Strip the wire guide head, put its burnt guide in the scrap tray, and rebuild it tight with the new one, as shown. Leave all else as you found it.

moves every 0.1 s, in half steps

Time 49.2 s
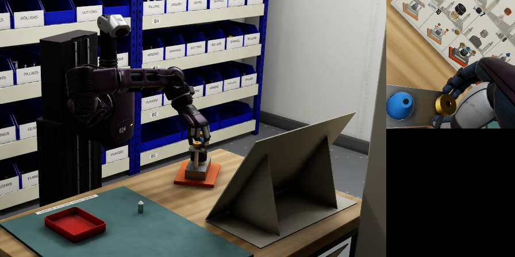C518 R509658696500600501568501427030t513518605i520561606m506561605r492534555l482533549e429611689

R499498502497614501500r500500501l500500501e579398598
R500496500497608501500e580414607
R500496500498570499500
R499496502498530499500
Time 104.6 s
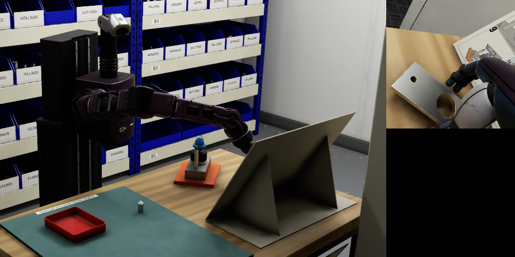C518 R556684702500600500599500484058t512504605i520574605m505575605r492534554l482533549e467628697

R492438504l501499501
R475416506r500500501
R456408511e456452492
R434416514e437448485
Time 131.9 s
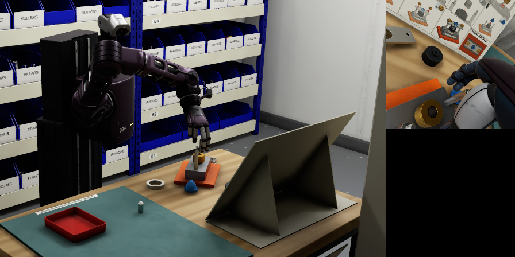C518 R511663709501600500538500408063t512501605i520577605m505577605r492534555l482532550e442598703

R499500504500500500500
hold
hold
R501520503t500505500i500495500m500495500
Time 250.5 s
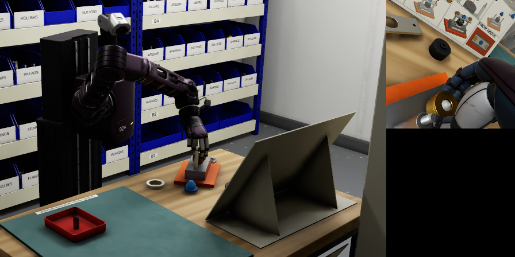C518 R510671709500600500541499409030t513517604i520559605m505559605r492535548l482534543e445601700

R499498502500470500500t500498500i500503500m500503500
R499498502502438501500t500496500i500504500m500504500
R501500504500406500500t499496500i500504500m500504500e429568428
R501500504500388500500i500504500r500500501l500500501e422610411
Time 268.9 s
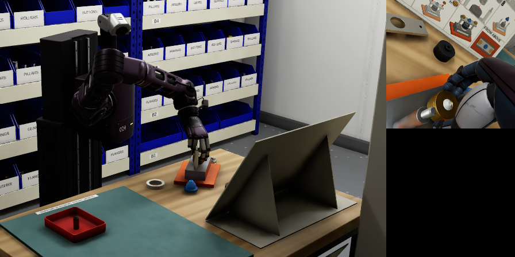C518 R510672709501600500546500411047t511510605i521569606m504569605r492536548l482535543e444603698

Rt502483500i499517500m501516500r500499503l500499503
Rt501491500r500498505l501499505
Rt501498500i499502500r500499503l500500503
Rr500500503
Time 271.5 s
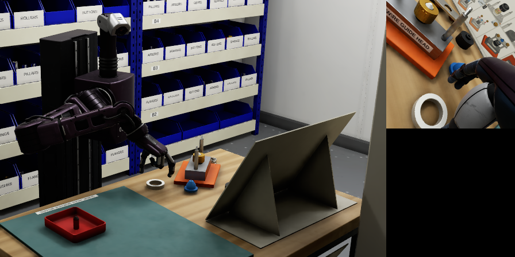C518 R479678686500600500599500483071t512497604i520581605m505581605r492533556l482533550e392652681

R501538503t500506500m500495500
R501544503t500506500i500495500m500495500
R501536503t500506500i500495500m500495500
R501520503t500506500i500495500m500495500
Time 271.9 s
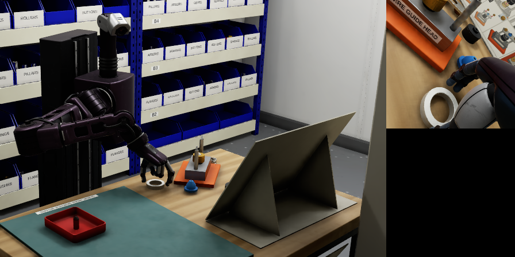C518 R479685686500600500599500483057t513505604i520575605m505574605r492533556l482533550e391654682

R499508502t500505500i500495500m500495500
Rt500505500i500495500m500495500
Rt500500501i500495500m500500501
Rt500502500i500499500m500499500
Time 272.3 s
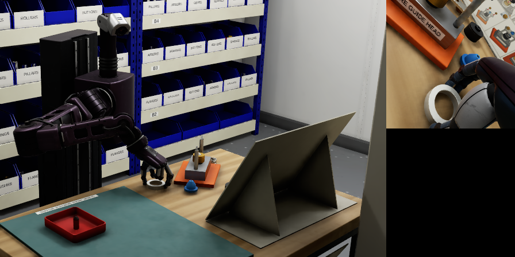C518 R479686687500600500599500483050t513508605i520570605m505571605r492533556l482533550e391655682

Rt500507500i500499500m500497500r500500499l500500499
Rt501513499i500497500m500495499r500500497l500500498
Rt501513499i499495500m500494499
Rt501513499i499494500m500493499l501500498
Ri499493500r500500498l501500498
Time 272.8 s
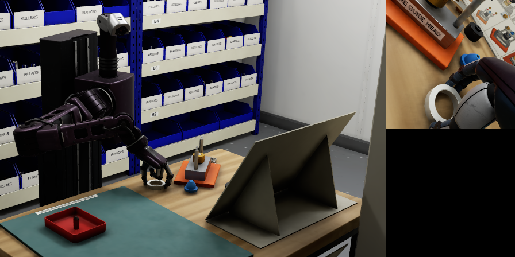C518 R479686686500600500599500483048t513510605i520570606m505570605r492533553l483533547e391655682

R502500501r500500498
R504500501r500500498l500500498
hold
Rr500500498l500500498
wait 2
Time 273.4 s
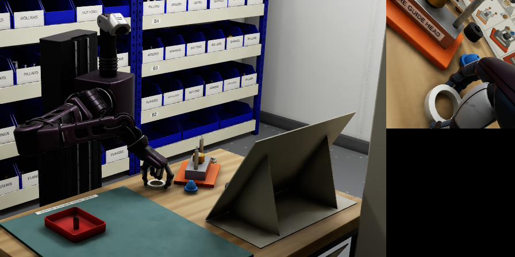C518 R480686686500600500599500483047t513510605i520569606m505570605r492533550l482533545e391654682

R501478503r500501498l500501499
R501452503
R503426503
R507410504
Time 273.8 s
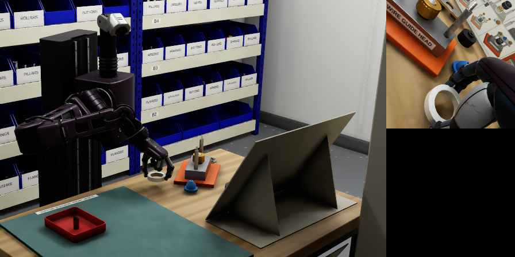C518 R480678687500600500599499483047t513510605i520569606m505570605r492534548l482534544e393652681

R518406515
R535412528t500513498r499501499l500501499
R558428542
R573448554
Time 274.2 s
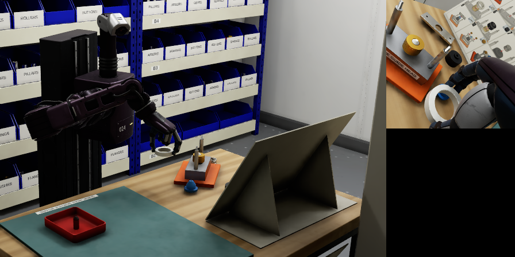C518 R486660691500600500599500483047t513510604i520569606m505570605r491535547l482535543e402639679

R581462561
R581470561500500500500r500501500
R578486558
R572504556
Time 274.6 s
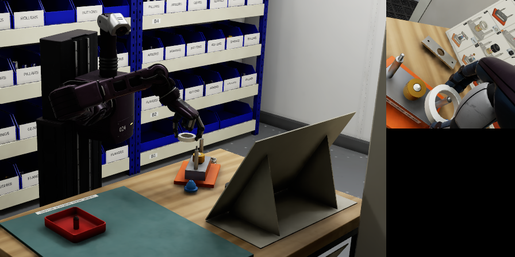C518 R503654704499600500599501483047t512510604i520569606m505570605r491535547l482535543e419625681

R552530540
R530550523e527502501
R509554509e508510496
R501544504
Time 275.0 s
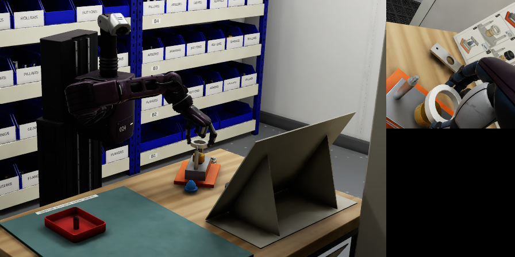C518 R510663709500600500599500483047t512510604i520569606m505570605r491536547l482535543e427623682

R499524502
R499508502
hold
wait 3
R499500502
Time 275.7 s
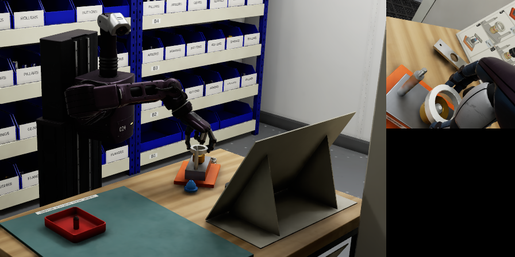C518 R510666709500600500599500483047t512510604i520569606m505570605r491536547l482535543e427624682

R499504502
R501508504
R501510504
R499510502
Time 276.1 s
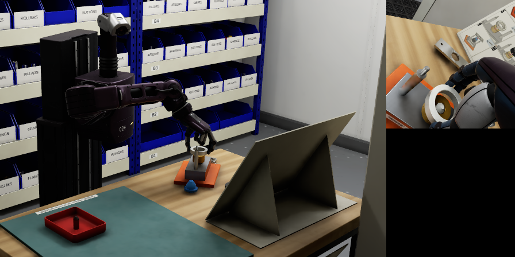C518 R510667710500600500599500483047t512510604i520569606m505570605r491536547l482535543e428625681

R499510502
R499508502
R499510502
R499510502
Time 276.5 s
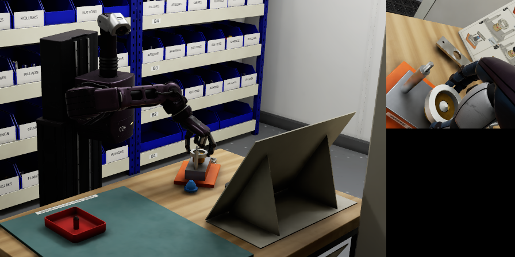C518 R510670709500600500599500483047t512510604i520569606m505570605r491536547l482535543e428626681

R499510502
R501510503
R501510503
R499510502
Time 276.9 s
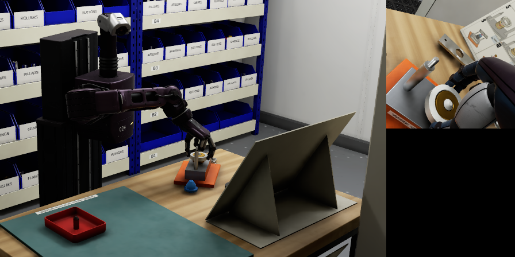C518 R510672710500600500599500483047t512510604i520569606m505570605r491536547l482535543e428627681

R499510502
R499508502
R499508502
R499510502
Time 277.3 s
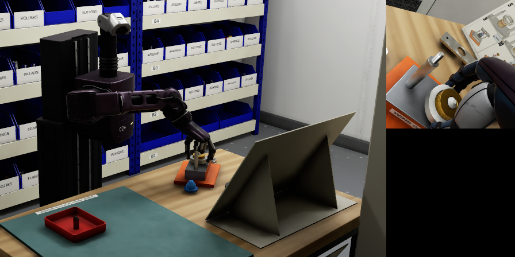C518 R510674709500600500599500483047t512510604i520569606m505570605r491536547l482535543e428628680

R499510504
R499508504t502513499
hold
hold
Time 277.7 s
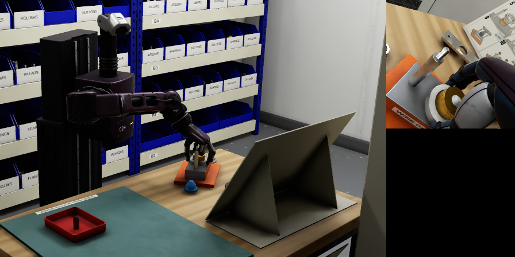C518 R510676710500600500599500483047t513510604i520569606m505570605r491536547l482535543e428629680

Rt501509499i500495499m500495499
Rt500503500i500498500m500498500
Rt500499500i500501500m500501500
Rt500497500i500503500m500503500
Rt500495500i500505500m500505500
Rt500489500i500510500m500511500r500500503l500500502
Rt500492500i500507500m500512500r500499503l500499503
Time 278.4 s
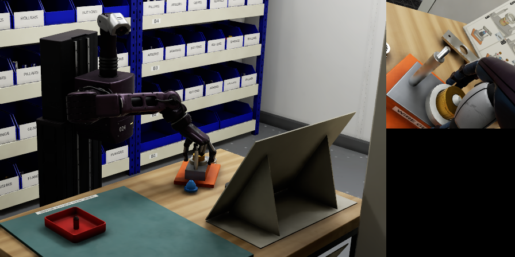C518 R510676710500600500599500483065t513501605i520578606m505578605r491535549l482535544e428629680

R502500501m500506500r500499506l500498505
Rm500499500r500499504l500499503
Rr500500503l500500502
R499494502r500500502l501500501
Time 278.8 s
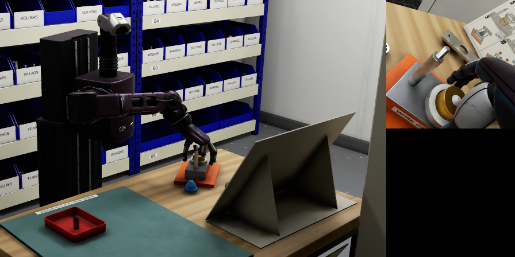C518 R510676709500600500599500483069t513499604i520580606m505580605r492534553l481533548e428629680

R499472502l501500501
R501444503l500500501
R502420501r500500501l500500501e496468511
R506408496l500500501e497462514
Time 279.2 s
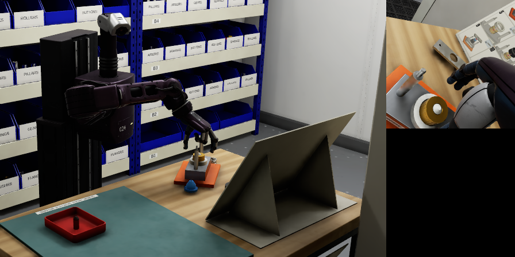C518 R511663709500600500599500483069t513499604i520580606m505580605r492534555l482533549e427625681

R523418476e510468514
R543438453
R558472435
R564500429
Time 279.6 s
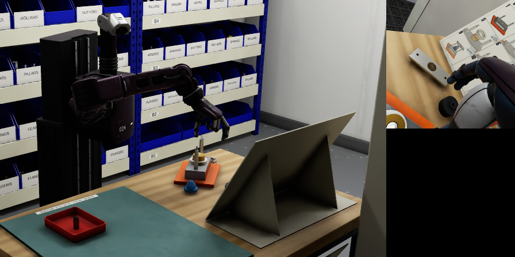C518 R520653699500600500599501483069t513499604i520580606m505580605r492534555l482533550e432620684

R566514423
R565520425
R559536431e551518506
R551554441e545524504
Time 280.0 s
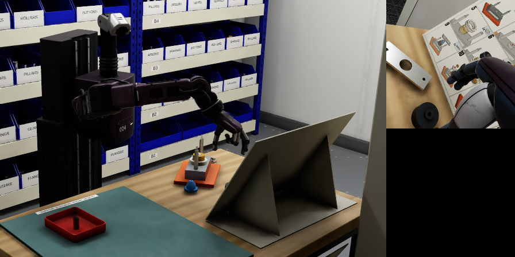C518 R533659684499600501599501483069t513499604i520580606m505580605r492534555l482533550e443624685

R534568461e532532498
R517574480e511534493
R504568493e499528491
R500556500
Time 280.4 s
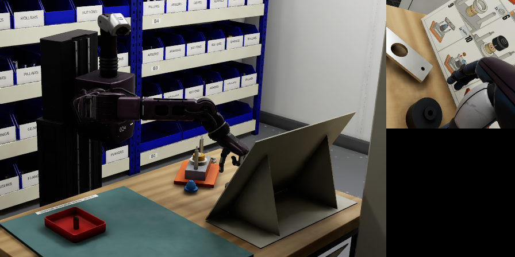C518 R537673679500600500599500483069t513499604i520580606m505580605r492534555l482533550e447630685

R499532502
R499512504500498500500
hold
hold
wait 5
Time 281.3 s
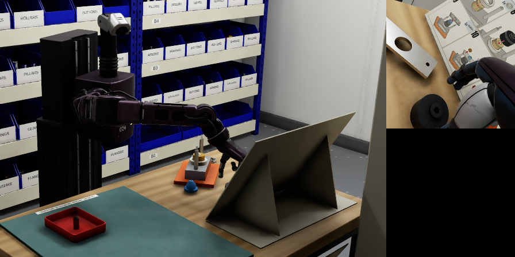C518 R537676679500600500599500484069t513499604i520580606m505580605r492534555l482533550e447632684

R497520503t500505500i500496500m500495500
R496540505
R497544503t500505500i500496500m500495500
R499532504t500505500i500496500m500495500
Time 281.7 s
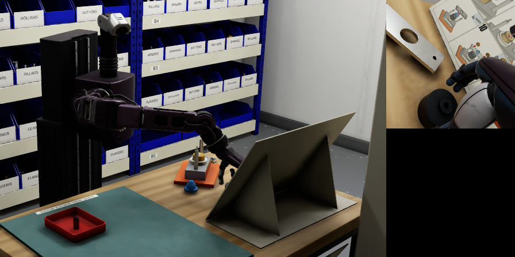C518 R536682679500600500599500484060t513503604i520576606m505575605r492534555l482533550e446634683

R499516502t500505500i500496500m500495500
Rt500505500i500496500m500495500
Rt500504500i500496500m500495500
Rt500504500i500496500m500495500
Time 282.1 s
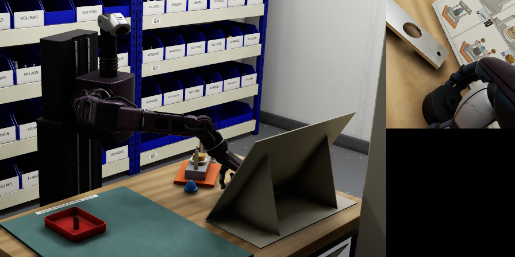C518 R536684679500600500599500484049t513508605i520571606m505569605r492534555l482533550e447635683

Rt500504500i500495500m500495500
Rt500499500i500495500m500500499
Ri500495500
Rt500503500i500499500m500498500
R499494504t500509500i499498500m500495500r500500499
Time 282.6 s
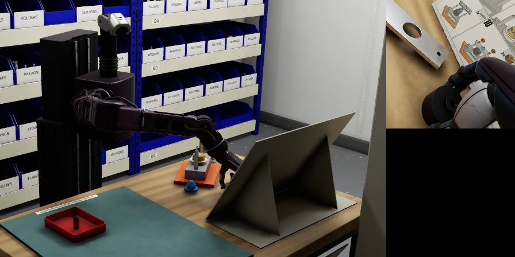C518 R536684679500600500599500484046t513508605i520566606m505567605r492534555l482533550e447635683

R499476504t501514499i499497499m500494499r500500497l501500498
R499452504t501514498i499495499m500494498
R496426505i500494499m500493498e496468507
R492410512r500500498l500500498e491460509
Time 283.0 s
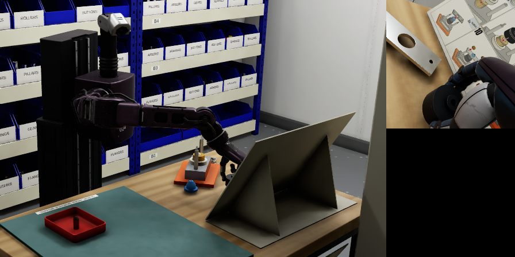C518 R536676680500600500599500484043t513511604i520566605m505567605r492534553l482533548e446632684

R474414534t500512499r500500498e475460504
R457430553r500500498l500500498e460466499
R444452568
R436472578r500500498l500501498
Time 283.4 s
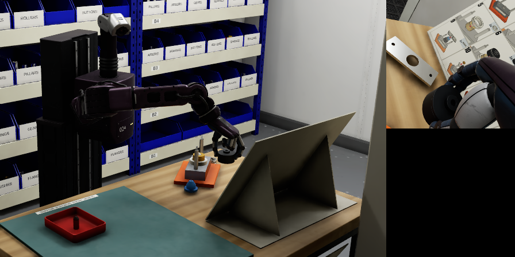C518 R528661689500600500599500484043t513510605i520566605m505566605r492534550l482533546e439624684

R433484581
R436488578
R443498570r500501498l500501498e463490498
R453510560
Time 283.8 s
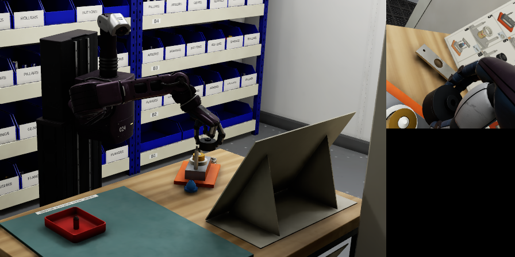C518 R515659704500600499599499484043t513510605i520566605m505566605r492534549l482534544e430623683

R468522540
R481528525
R492520512r500501499
R498508506
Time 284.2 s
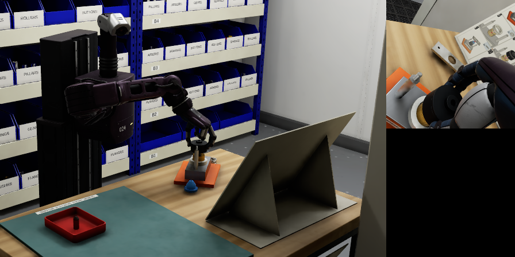C518 R510663709500600500599500484043t513510605i520566605m505566605r492535547l482535543e427624682

hold
hold
hold
R499502502
R499506502
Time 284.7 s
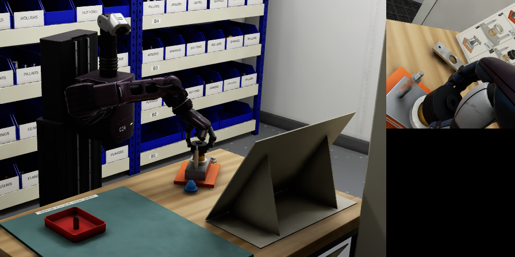C518 R510664709500600500599500484043t513510605i520566605m505566605r492536547l482535543e427624682

R499510502
R499510502
R499510502
R499510502
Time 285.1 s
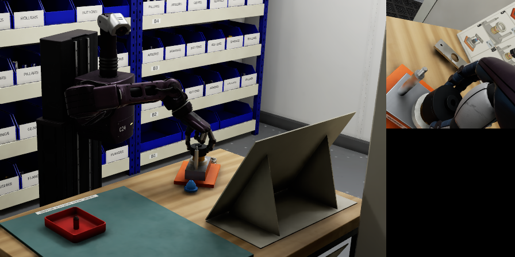C518 R510666709500600500599500484043t513510605i520566605m505566605r492536547l482535543e427625682

R501510503
R501510503
R499512502
R499510502501502498500
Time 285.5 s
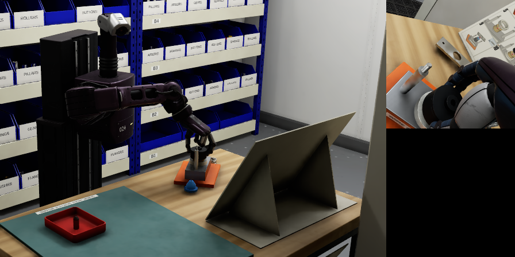C518 R510669709500600500599500484043t513510605i520566605m505566605r492536547l482535543e427626681

R499510502
R499510502
hold
Rt502513499
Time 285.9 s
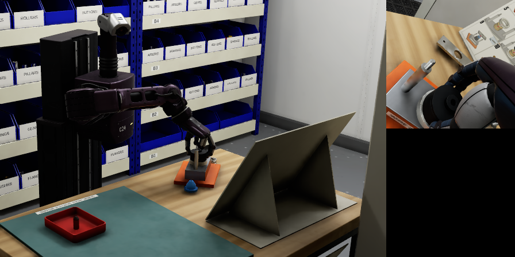C518 R510670709501600500599500483043t513510605i520566605m505566605r492536547l482535543e427627681

hold
hold
hold
Rt500510499i499495500m500494499
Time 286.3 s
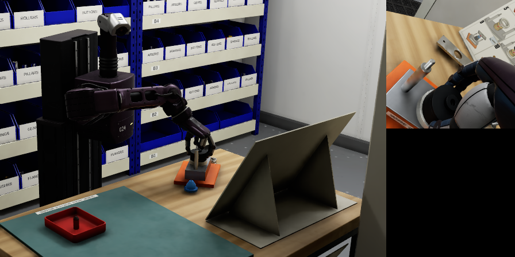C518 R510670709501600500599500483043t514510605i520566605m505566605r492536547l482535543e427627681

Rt500503500i500498500m500498500
Rt500499500i500501500m500501500
Rt500497500i500503500m500503500
Rt500495500i500505500m500505500
Rt500493500i500508500m500508500r500500503l500499503
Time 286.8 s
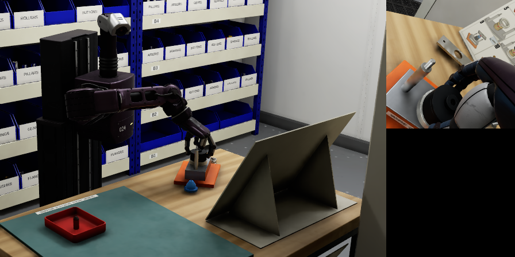C518 R510670709501600500599500483052t513506605i520570606m505571605r492536547l482535543e427627681

Rt499496500i500506500m500506500r500499503
Rm500503500r500498506l500498505
Rr500499504l500499502
Rr500500503l500500501
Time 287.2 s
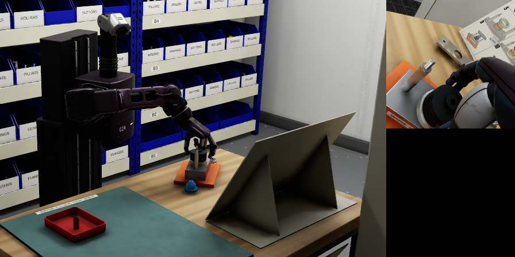C518 R510670709501600500599500483059t513503605i520575606m505575605r492534553l481533547e427627681

R499494502r500500502l501500501
R499468502l501500503
R501438504r500500502l501499502
R503410509e503460516
